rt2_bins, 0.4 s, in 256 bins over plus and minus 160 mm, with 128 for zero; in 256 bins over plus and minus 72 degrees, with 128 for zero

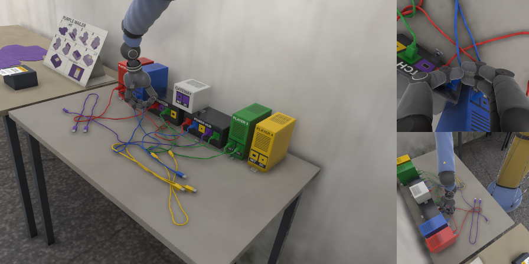R 770 -611 47, 18 -18 -97, 17 97 -16, 0, tips 0 -10 159, 15 6 161, -15 7 161. Base. Camera -518 -732 673, 86 -9 -50, -4 -99 11

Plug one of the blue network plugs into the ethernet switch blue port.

0 135 122 129 128 128 128 254 128 129 127 128 126 127 128 127 127 128 128 128
